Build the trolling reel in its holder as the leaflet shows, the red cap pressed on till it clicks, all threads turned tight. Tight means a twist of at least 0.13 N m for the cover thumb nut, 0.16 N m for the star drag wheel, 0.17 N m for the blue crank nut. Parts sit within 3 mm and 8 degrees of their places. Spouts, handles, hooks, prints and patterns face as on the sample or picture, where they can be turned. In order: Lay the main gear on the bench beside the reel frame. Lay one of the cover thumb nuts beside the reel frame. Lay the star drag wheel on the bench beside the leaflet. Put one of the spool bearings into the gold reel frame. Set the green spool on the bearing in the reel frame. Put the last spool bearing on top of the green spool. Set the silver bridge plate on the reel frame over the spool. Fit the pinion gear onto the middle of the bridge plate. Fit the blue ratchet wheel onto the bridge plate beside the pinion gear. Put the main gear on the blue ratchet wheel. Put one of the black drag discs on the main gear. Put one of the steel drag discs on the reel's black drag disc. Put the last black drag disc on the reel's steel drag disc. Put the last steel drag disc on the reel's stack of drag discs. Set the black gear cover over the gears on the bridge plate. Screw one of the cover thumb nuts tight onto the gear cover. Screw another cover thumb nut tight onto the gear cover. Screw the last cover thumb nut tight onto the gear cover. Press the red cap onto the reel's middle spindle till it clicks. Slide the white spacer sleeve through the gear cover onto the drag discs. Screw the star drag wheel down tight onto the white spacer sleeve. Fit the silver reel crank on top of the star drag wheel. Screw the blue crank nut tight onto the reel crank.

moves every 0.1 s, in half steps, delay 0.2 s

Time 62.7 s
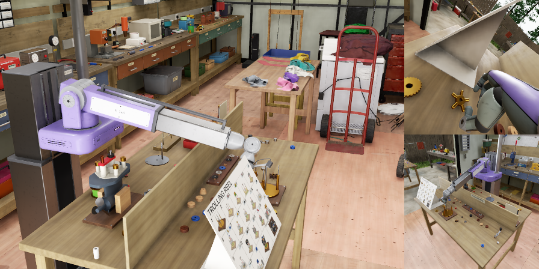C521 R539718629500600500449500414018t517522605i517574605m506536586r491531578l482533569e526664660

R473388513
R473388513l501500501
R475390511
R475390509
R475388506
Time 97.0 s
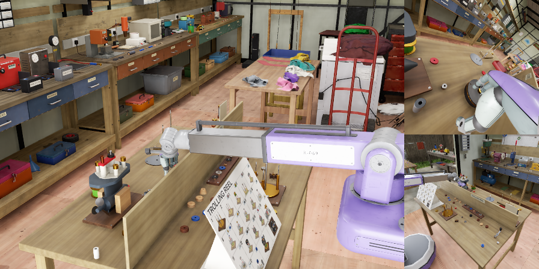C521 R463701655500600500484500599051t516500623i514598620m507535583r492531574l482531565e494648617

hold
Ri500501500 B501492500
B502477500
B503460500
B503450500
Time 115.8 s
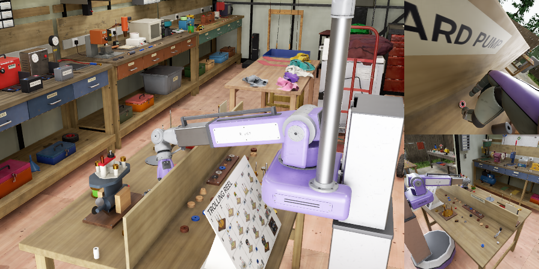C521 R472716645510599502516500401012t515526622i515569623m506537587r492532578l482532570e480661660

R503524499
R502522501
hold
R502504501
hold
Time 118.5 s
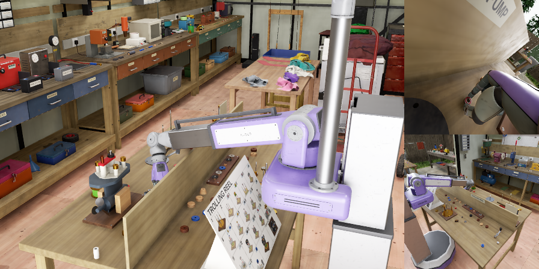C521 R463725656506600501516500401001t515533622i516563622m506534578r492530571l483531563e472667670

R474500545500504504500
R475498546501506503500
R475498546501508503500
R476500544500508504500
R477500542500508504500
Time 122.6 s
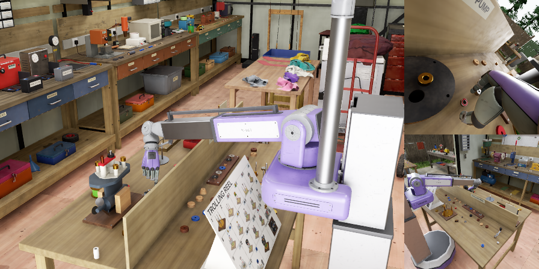C521 R450721677500600500508500400032t514513624i515584623m506536587r491531578l482532570e464665690

hold
hold
R497492501500506500500t500501499i501498500
R495484501500512500500t499505500i500495502
R491484499500514500500t500508499i500492502
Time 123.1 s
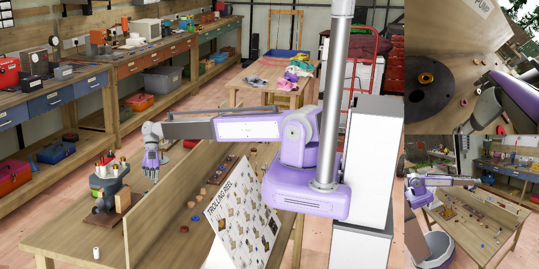C521 R450721677500600500508500400064t515490622i515603619m506536587r491531578l482532570e464665690

R491488499500510500500t500510500i500491503
R494494499500506500500t500510499i500493502
R500496500t500511493i500493498
Rt500511488i500491491
Rt500509487i500490486
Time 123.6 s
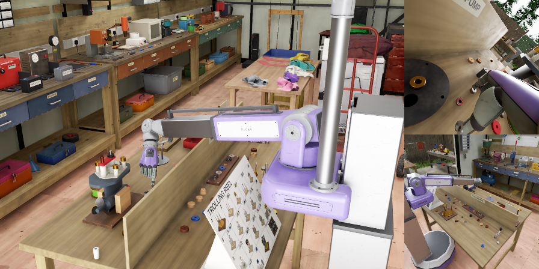C521 R448718677500600500500500400048t515501622i515593621m506536587r491531578l482532570e464662690

Rt501509490i501490486
Rt501510493i501490491
Rt502511495i502490496
R502502501t500502499i500500499
R504516500t500504499i500497499m500499497r500499496l501500498
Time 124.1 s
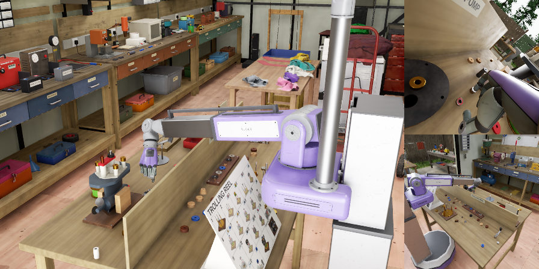C521 R448718677500600500499500400025t516517607i516578607m506536587r491531578l482532570e464662690

R509530501t500501499i500497499m499500500r500500499l500501501
R510540499t500501500i500498499m500501500
R510540499t500502499i500497499m500500499r500500499l501500500
R507536500t500501500i500499500m500501501r500500501l501500501
R504528500t500501500i500499500m500500501
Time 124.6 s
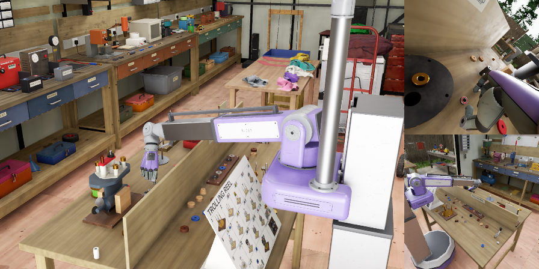C521 R449723677500600500499500400015t517523604i517572605m506536586r491531577l482532570e465667690

Rt500502500i500498500m500499499r500499498l501500499
R503504499t500499500i500500501m500500501r500500499l500500501
Rt500502499i500498500m500500499r500500498l500500499
Ri500498500m500499497r500499496l501500498
Rm500498496l501500497
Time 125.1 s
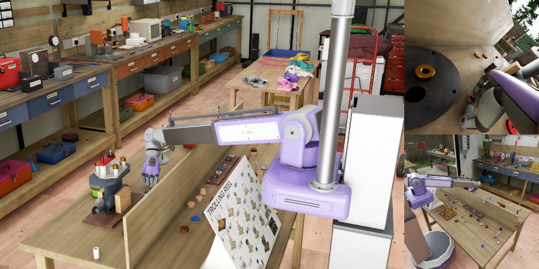C521 R450729677500600500499500400013t517525604i517571604m506536586r491531577l482532569e466672690

Ri500498500m500498496r500499496l501499496
Ri500498500m500499496r500499496
Rt501501500l501500498
Rm500500497r500500497
Rt500501500i500498500
Rt500501500r500500498l501500500
Rt500501500
Rt500501500
Rt500501500
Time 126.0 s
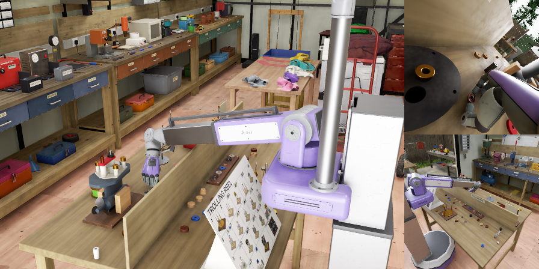C521 R450729677500600500499500400007t517528603i518568604m506534578r492530571l483531563e466672690

Rt500501500i500498501
hold
Rt500501500i500498500
Rt500502500i500498500
hold
hold
Ri500498500
hold
Rt500501500
Rt500501500
Rt500502500i500498500
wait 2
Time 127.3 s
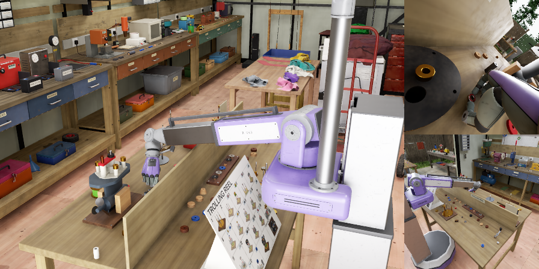C521 R450729677500600500499500400002t517532603i518564604m506534578r492530571l483531563e466672690

hold
R502488501t501502499
R502476501500502500500
R499460509500506500500i500498500
R499448518500514500500t500501500
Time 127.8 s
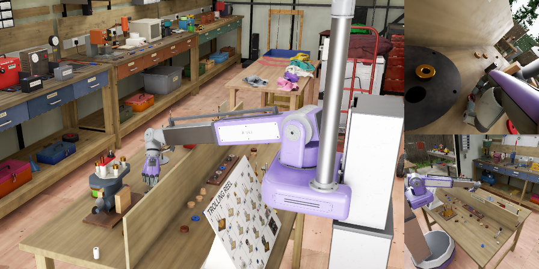C521 R450729677500600500499500400001t517533603i518563604m506534578r492530571l483531563e466672690

R502430529500524500500
R506416534500532500500t500502500i501497499
R511412537500536500500
R516420535500538500500
R523430532499538502500
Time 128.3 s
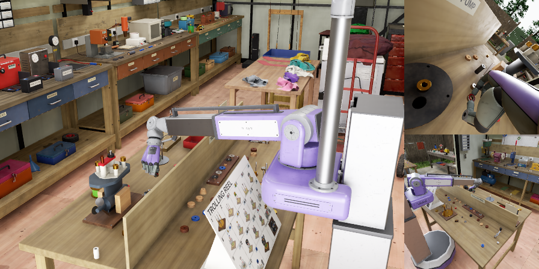C521 R450715682500600500485500401000t518533604i518563604m506534578r492530571l483531563e470659694

R528438531500540500500
R533444527500540500500
R539448525500540500500
R544452524500538500500
R550452525500538500500
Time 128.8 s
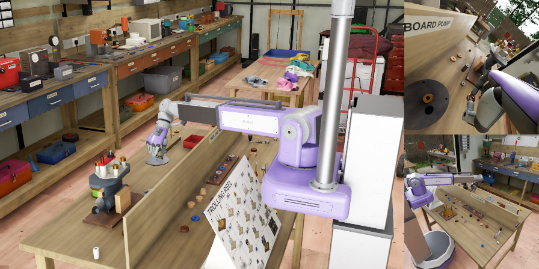C521 R455698690501600500453500412000t518533604i519562604m506534578r492530571l483531563e483645699

R559454526500538500500
R569454525500538500500
R578454525500540500500
R585454525500540500500
R593456527502538501500
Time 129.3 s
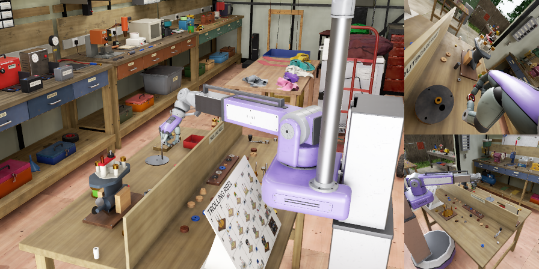C521 R468686696500600499427500432000t518533604i519562604m506534578r492530571l483531563e502635699

R600458527501538498500
R606464525501536498500
R610472526501534498500
R612486527500528500500
R612500527500522500500
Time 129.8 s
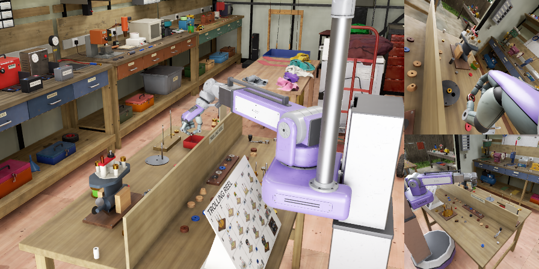C521 R491676702500600500408500460000t518533604i519562604m506534578r492530571l483531563e529626696

R609522527499514497500
R606540525
R597558525501498498500
R585568522501492498500
R564564517501490498500
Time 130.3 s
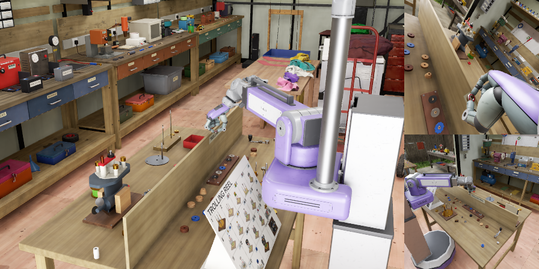C521 R518678709500600499403499476000t518533604i519562604m506534578r492530571l483531563e553628696

R544550512501490498500
R523528504
hold
hold
hold
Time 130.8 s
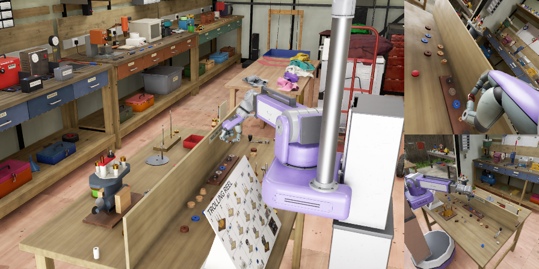C521 R533691713499600500404500470000t518533604i519562604m506534578r492530571l483531563e564638700

hold
hold
R498500499
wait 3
B497501500
B488502500
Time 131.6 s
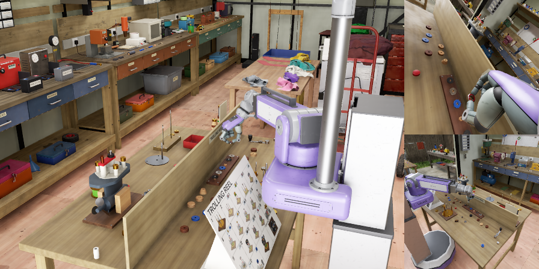C521 R533691713500600500405500470000t518533604i519562604m506534578r492530571l483531563e564639700

B475504501
B462506501
B451509501
B443510501
B437511501
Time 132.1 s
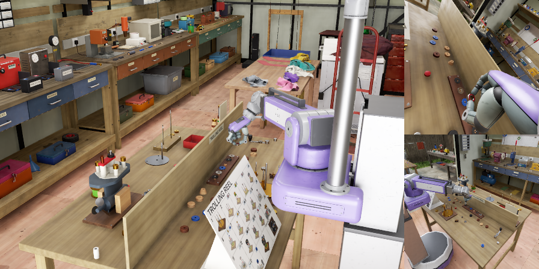C521 R540692708500600500405500470000t518533604i519562604m506534578r492530571l483531563e572638696

B435511501
B435512502
B438511502
B445510501
B455508501
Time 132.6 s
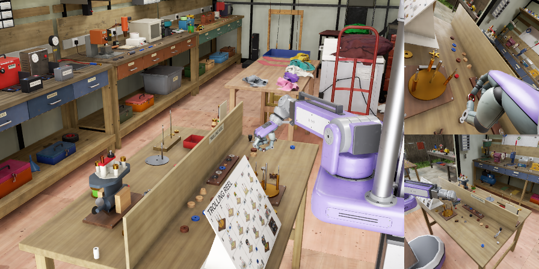C521 R568691691500600500405500470000t518533604i519562604m506534578r492530571l483531563e599639679

B467506501
B479503500
B492503500
B499512500
B501526500
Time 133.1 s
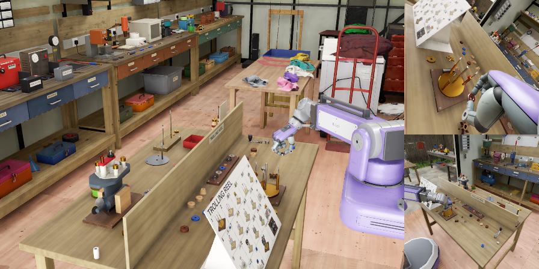C521 R587691680500600500405500469000t518533604i519562604m506534578r492530571l483531563e617639668

B500535500
B500533500
B500520500
hold
hold
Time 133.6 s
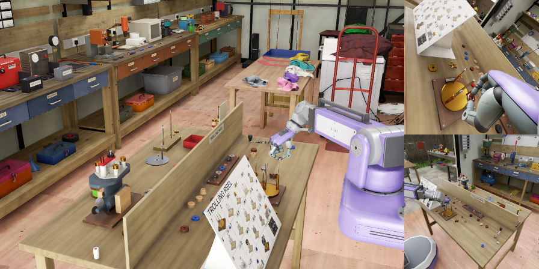C521 R581691667500600500405500469000t518533604i519562604m506534578r492530571l483531563e613639656

hold
hold
hold
hold
hold
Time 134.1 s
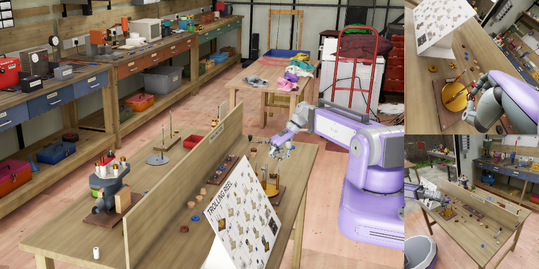C521 R581691667500600500405500469000t518533604i519562604m506534578r492530571l483531563e613639655

R498484511500512500500
R494468522500524500500
R491456534500534500500
R489452538500538500500
R490450540500540500500
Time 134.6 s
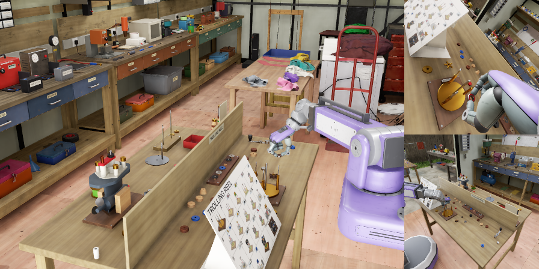C521 R581689669500600500403500477000t518533604i519562604m506534578r492530571l483531563e613636655

R488450539502540501500
R487452541502540501500
R485454540502540501500
R485458540500540500500
R483458539500540500500
